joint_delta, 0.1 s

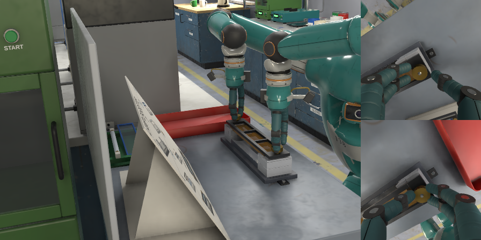R joints 140 104 -95 141 111 -86 -156, 339 -275 909, 0 0 -100, -77 -64 0, 17, tips 0 -17 144, 12 16 146, -12 18 146. L joints 143 44 -92 105 -66 79 125, 427 -16 918, 1 0 -100, 78 62 1, 33, tips 0 26 146, 12 -24 147, -12 -25 147. Torso joints 349. Base. Camera 1183 711 1334, -52 -79 -32, -83 56 -6

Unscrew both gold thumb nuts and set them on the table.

R500499500501500502503485t500522490i500484494m500483494 L467497536499475526223499t500501500i500500500m500500500 B500500500
